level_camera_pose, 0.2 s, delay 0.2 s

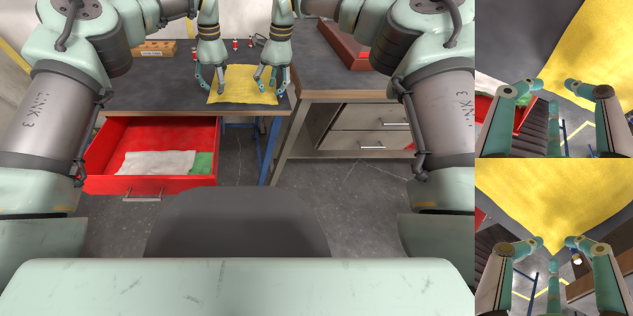R 116 333 530, 0 100 0, 97 0 26, 40, tips 0 -28 147, 24 14 147, -24 14 147. L -76 333 537, 0 100 0, 50 0 87, 39, tips 0 28 147, 24 -14 147, -24 -14 147. Base. Head 0 55. Camera 1185, 0 82 57, 100 0 0
R529583383500600500597500526040t500500500i500500500m500500500 L481583384500600500550500587039t500500500i500500500m500500500 B500500500 E500500

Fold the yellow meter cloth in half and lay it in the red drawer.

R529592382500600500597500526040 L481592385
